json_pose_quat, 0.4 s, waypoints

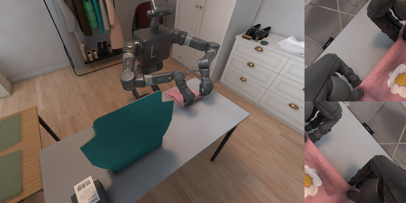R 566 -79 54, -8 1 -100, 95 32 -7, 2, tips 15 31 124, 22 49 125, 2 48 126, -13 47 122, -28 49 109. L 563 67 55, -7 -1 -100, -95 31 7, 3, tips 16 -31 124, 21 -48 125, 8 -48 126, -12 -47 121, -28 -49 109. Base. Camera 1022 -668 782, -59 39 -71, 56 83 -1
{"right": {"position": [0.566, -0.079, 0.054], "rotation": [0.034, -0.585, -0.810, 0.017], "gripper": 0.002, "thumb": [0.015, 0.031, 0.124], "index": [0.022, 0.049, 0.125], "middle": [0.002, 0.048, 0.126], "ring": [-0.013, 0.047, 0.122], "little": [-0.028, 0.049, 0.109]}, "left": {"position": [0.563, 0.067, 0.055], "rotation": [0.034, 0.589, -0.807, -0.017], "gripper": 0.003, "thumb": [0.016, -0.031, 0.124], "index": [0.021, -0.048, 0.125], "middle": [0.008, -0.048, 0.126], "ring": [-0.012, -0.047, 0.121], "little": [-0.028, -0.049, 0.109]}, "base": [0.000, 0.000, 0.000]}

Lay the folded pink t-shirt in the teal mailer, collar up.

{"right": {"position": [0.551, -0.079, 0.098], "rotation": [0.025, -0.585, -0.811, 0.004], "gripper": 0.000, "thumb": [0.018, 0.061, 0.112], "index": [0.019, 0.032, 0.118], "middle": [0.005, 0.039, 0.121], "ring": [-0.013, 0.048, 0.122]}, "left": {"position": [0.548, 0.068, 0.099], "rotation": [0.021, 0.589, -0.808, -0.002], "gripper": 0.000, "thumb": [0.018, -0.059, 0.113], "index": [0.019, -0.032, 0.117], "middle": [0.005, -0.039, 0.120], "little": [-0.027, -0.049, 0.109]}}
